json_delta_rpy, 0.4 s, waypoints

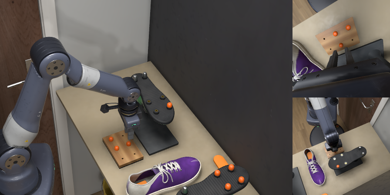R 453 165 86, 3 1 -100, -29 96 0, 25. Camera 377 -1030 1442, 8 71 -70, 100 -7 4

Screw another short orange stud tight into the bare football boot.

{"arm": {"position": {"x": -0.1, "y": -0.1, "z": -51.0}, "rotation": {"roll": -0.7, "pitch": 1.6, "yaw": 5.7}}}
